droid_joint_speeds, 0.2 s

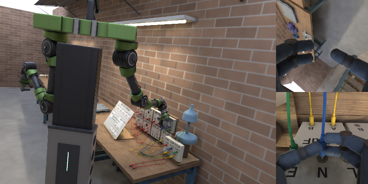R joints 33 32 54 -41 -92 -71, 522 -599 180, 7 -10 -99, 75 66 -2, 2, tips 0 -9 126, 12 11 131, -12 11 131. L joints 59 -4 140 1 -104 -91, 362 504 418, 75 -1 -66, -47 69 -55, 24, tips 0 21 130, 12 -20 131, -12 -20 130. Torso joints 822. Base. Camera -1217 -347 808, 98 1 -19, 4 -99 13

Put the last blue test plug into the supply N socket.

[0.03, 0.14, -0.25, -0.01, 0.12, 0.06, 1.00, 0.000, 0.000, 0.000, 0.000, 0.000, 0.000, 0.000, 0.000, 0.000, -0.01, 0.00, 0.00, -0.01, 0.00, 0.01, 0.81, 0.000, 0.000, 0.000, 0.000, 0.000, 0.000, 0.000, 0.000, 0.000, 0.000, 0.000, 0.000, 0.00]
